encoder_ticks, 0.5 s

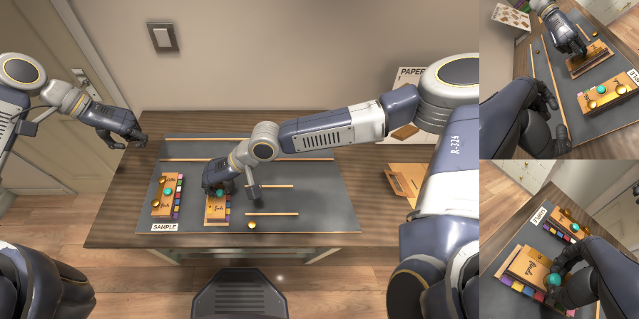R joints 20 98 -114 103 105 -28 -18, 362 60 961, 0 0 -100, -1 100 0, 14, tips 15 31 124, 24 60 125, 6 61 126, -10 42 56, -22 42 51. L joints 67 74 -65 85 106 -98 -64, 440 295 1068, 0 0 -100, -9 100 0, 13, tips 17 -28 106, 17 -67 107, 6 -44 74, -10 -40 66, -21 -39 60. Torso joints 626. Base. Head 0 54. Camera 107 1 1478, 58 0 -81, 0 -100 0
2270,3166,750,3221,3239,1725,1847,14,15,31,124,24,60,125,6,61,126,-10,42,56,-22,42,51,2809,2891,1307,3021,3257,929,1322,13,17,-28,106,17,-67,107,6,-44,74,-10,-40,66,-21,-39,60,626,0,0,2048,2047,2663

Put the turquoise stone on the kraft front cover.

2267,3159,742,3218,3230,1731,1847,0,16,45,120,23,54,123,6,53,122,-11,42,56,-21,42,51,2809,2891,1307,3021,3257,929,1322,13,21,-29,107,17,-70,109,6,-44,76,-10,-40,66,-21,-39,60,626,0,0,2048,2048,2663
